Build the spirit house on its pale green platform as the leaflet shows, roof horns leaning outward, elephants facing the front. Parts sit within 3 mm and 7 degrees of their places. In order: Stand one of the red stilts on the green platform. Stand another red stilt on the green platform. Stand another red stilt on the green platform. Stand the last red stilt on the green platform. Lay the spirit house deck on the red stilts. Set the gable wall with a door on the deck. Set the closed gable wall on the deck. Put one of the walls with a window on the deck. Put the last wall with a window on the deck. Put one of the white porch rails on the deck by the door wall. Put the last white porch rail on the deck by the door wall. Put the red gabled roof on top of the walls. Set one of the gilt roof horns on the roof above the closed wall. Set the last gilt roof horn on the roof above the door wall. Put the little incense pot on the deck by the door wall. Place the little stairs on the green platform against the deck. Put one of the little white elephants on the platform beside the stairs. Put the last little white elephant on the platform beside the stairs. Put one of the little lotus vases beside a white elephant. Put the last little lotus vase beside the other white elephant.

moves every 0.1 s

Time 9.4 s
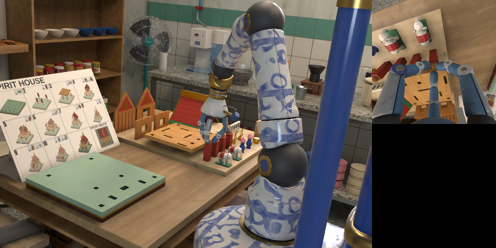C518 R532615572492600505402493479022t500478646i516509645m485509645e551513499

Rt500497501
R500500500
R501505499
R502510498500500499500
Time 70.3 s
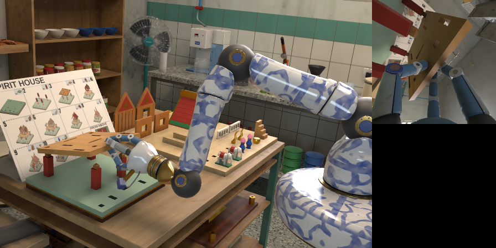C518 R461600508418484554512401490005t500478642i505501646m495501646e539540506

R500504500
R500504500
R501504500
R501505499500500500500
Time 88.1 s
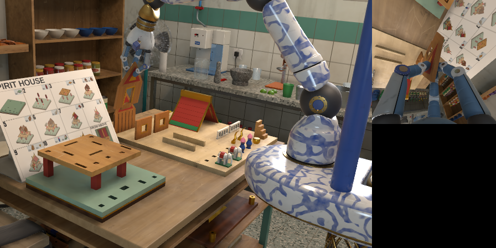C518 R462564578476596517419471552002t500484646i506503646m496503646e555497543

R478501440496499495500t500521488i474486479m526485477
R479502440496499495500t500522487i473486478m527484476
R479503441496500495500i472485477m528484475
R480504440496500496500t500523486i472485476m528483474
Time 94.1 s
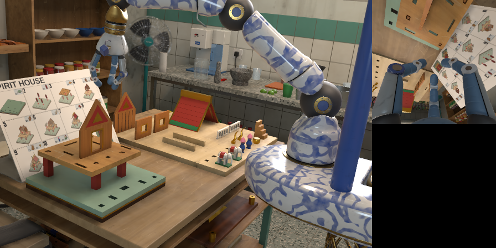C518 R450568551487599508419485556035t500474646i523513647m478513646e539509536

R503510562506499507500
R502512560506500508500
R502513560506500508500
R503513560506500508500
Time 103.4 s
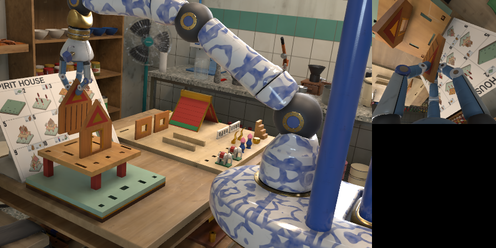C518 R427573537491599506416489553001t500485646i504503646m494503645e509517505

B500516500
hold
hold
hold
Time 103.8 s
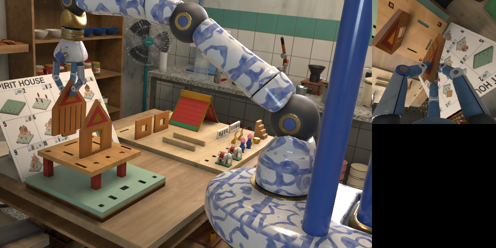C518 R425573534491599506416489553001t500485646i504503646m494503645e507517502

R500503500 B500501500
R500505499
R501505500
R501502501
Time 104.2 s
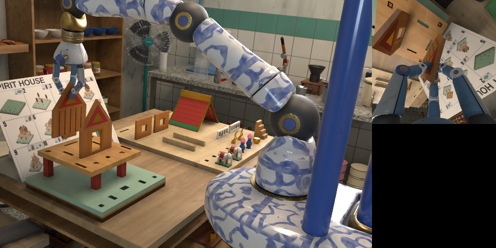C518 R425575533491599506416489553001t500485646i504503646m494503645e507517501

hold
hold
hold
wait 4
R501500500
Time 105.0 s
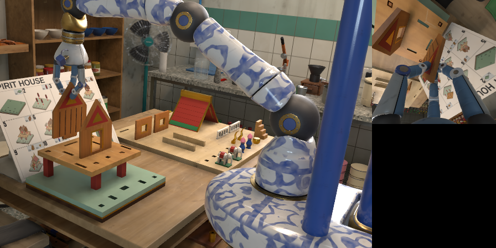C518 R425575533491599506416489553001t500485646i504503646m494503645e507517501

R501502499500499500500
R501504499
R501505499500499499500
R502505499499499499500
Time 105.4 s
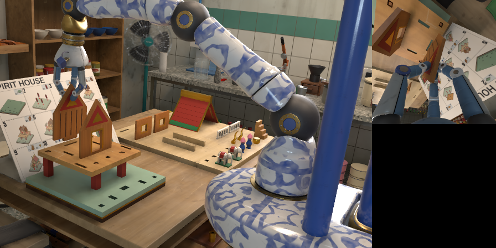C518 R425576533492599506415490552001t500485646i504503646m494503645e507516501

R502504498
R502504498500499500500
R501504499500499499500
R500505500
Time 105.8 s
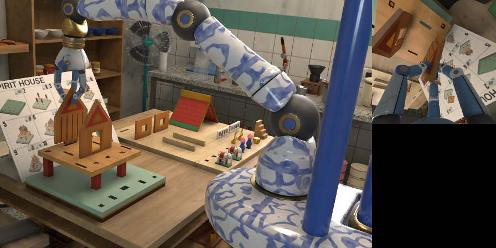C518 R426578533492600505415491551001t500485646i504503646m494503645e507516502

R499505501
R499504500
R499504500499500499500
R499505501
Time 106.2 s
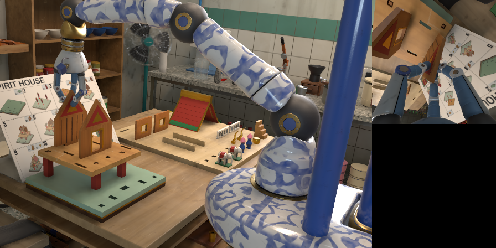C518 R426580533493600505415491551001t500485646i504503646m494503645e506518502

R499505501
R500503500
hold
R500500500
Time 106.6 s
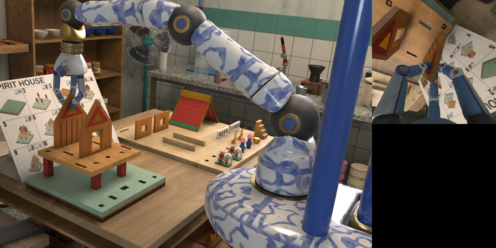C518 R425582533494600504414492551001t500485646i504503646m494503645e506519502

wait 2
Rt500515493i481489486m519489487
R501499500t500499500i499500500m501500500
Ri501500500m499500500
Rt500499499i501501499m499501499
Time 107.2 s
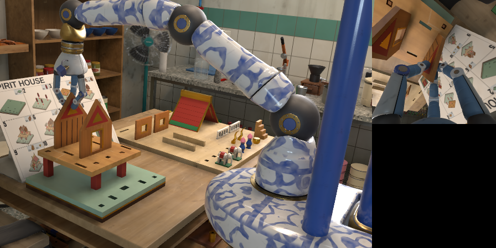C518 R426582533494600504414492551006t500482646i506504647m492504646e506519502

Rt500499499i501501499m499501499
Rt500498499i502501499m498501499
Rt500491500i511506500m490506500
Rt500487501i515508501m487508501
Rt500491501i514507501m488507501
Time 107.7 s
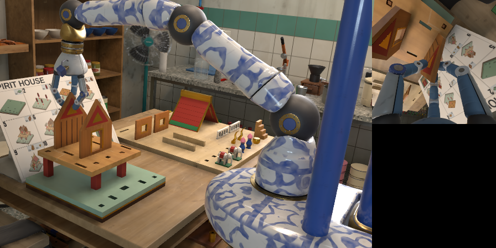C518 R426582533494600504414493551017t500477646i511507646m488507645e506519502

Rt500497501
Rt500502500
R500494500t500504500
R500483500t500503500
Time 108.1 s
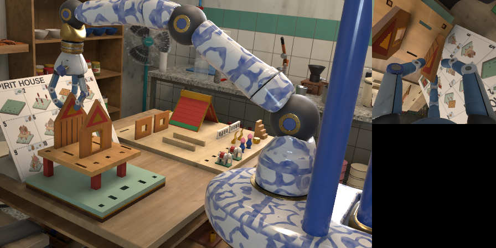C518 R426581533494600504414493551036t500472647i522513647m478513646e506519502

R501474501
R502472503
R507474509t500502499i498499499m502499499
R515477519501500501500t500505498i493496497m506496498
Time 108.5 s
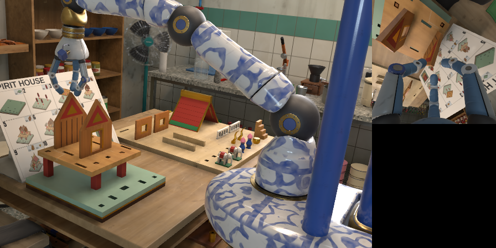C518 R427571534494600504414492551034t500474647i522513647m478513646e506519503

R523480530501500502500t500502499i498499499m502499499
R530487541502501503500t500505499i494496498m506497498
R532496548502501503500t500508497i490494496m510494496
R532505551502501503500t500509497
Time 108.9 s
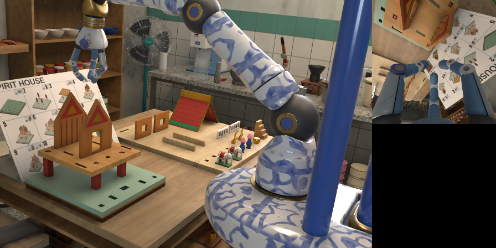C518 R437565551490599507415488552020t500481645i515509644m485509644e515511508

R530514550502500503500t500496502i505503503m495503503
R528521549502500503500
R527526549503501503500t500492503i510506504
R525530547503501503500
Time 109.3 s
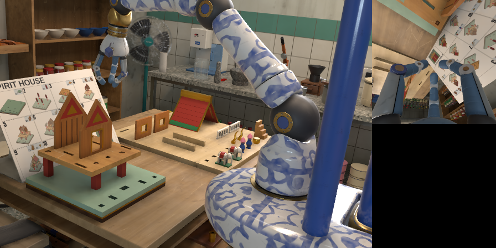C518 R449573571485599509416483552028t500477646i519511646m481511647e523510516

R524533546502501503500m498501500
R523535546502501503500
R523535545502501503500
R523535543503501503500
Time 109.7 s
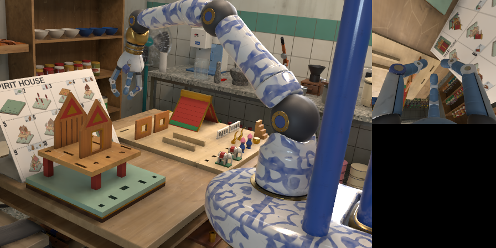C518 R458587591482598512418478552031t500476646i521512647m479512647e527515526

R524535543503501503500
R525535544502500503500
R524532542502500503500
R522527536
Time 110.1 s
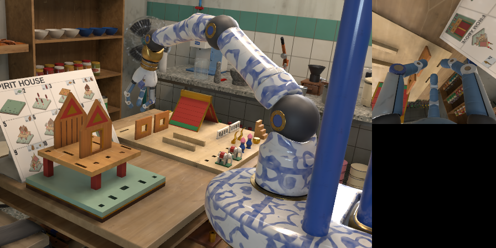C518 R468602609478596514419474552032t500476646i521512647m479512647e531525537

R516522527502501502500
R508518517
R502514509
R499508503
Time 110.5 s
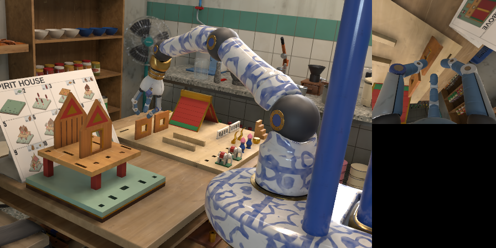C518 R473610617476596515420472552032t500476646i521512647m479512647e532533542

R499504501
hold
hold
hold
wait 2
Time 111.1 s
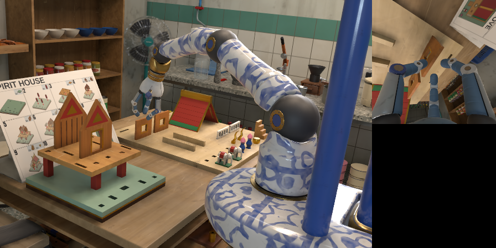C518 R472611618476596516420471552032t500476646i521512647m479512647e532534542

R500507499
R499514499
R499519500500500499500
R498518501
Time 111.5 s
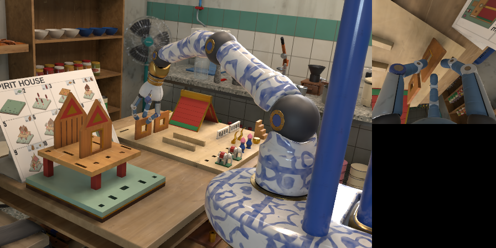C518 R472616618477596516419472552032t500476646i521512647m479512647e531536542

R499512501
hold
hold
Rt500503500i497499500m502499500
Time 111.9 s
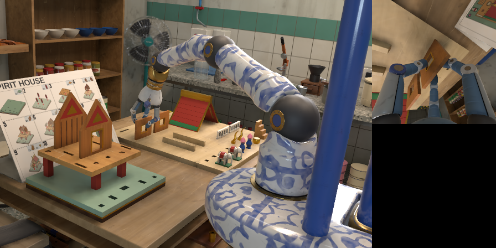C518 R472619618477596516419472552032t500476646i521512647m479512647e531538543

Rt500505500i496498500m504498500
Ri496497500
Rt500505500i496497500m504498500
Rt500505500i496497500m504497500
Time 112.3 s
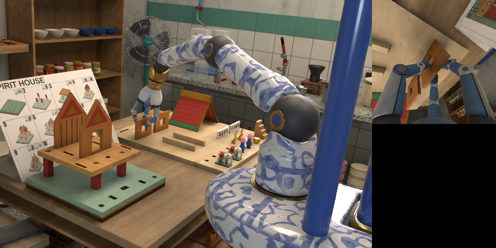C518 R472619618477596516419472552022t500481646i517510647m483510647e531538543

Rt500505500i495498500m504497500
Rt500505500i495498500m504497500
Rt500501500i495497500m505497500
Rt500499500i495497500m505497500
